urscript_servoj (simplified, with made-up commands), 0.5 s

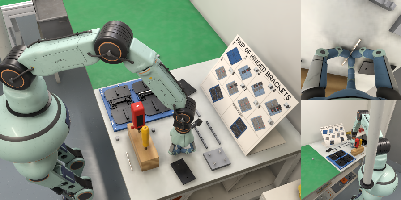R joints 31 56 83 4 36 67, 483 -298 799, 0 0 -100, -20 -98 0, 5, tips 0 -11 132, 8 6 131, -8 6 131. Torso joints 310. Base. Camera 116 -956 1927, 23 63 -74, 94 -35 -1
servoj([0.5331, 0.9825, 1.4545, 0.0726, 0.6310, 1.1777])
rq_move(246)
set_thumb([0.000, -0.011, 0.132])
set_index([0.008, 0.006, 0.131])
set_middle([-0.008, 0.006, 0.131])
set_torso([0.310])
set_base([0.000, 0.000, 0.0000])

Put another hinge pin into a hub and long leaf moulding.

servoj([0.5343, 0.9461, 1.4693, 0.0707, 0.6528, 1.1790])
rq_move(255)
set_thumb([0.000, -0.009, 0.131])
set_index([0.007, 0.004, 0.129])
set_middle([-0.006, 0.003, 0.130])
